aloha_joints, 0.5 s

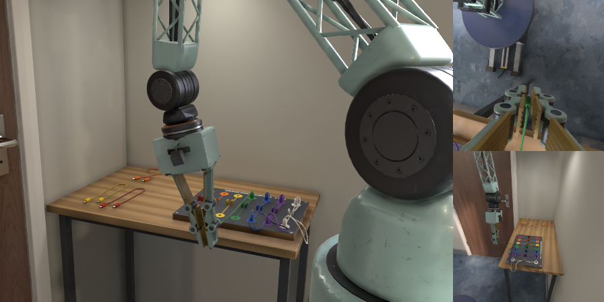R joints 33 43 131 -25 20 80, 422 -314 844, -25 -1 -97, 97 2 -25, 9. Torso joints 162. Base. Camera 85 531 1284, 32 -91 -25, -94 -34 3
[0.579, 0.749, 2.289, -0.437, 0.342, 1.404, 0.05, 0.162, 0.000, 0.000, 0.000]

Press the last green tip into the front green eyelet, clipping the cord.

[0.635, 0.734, 2.287, -0.451, 0.335, 1.445, 0.00, 0.162, 0.000, 0.000, 0.000]
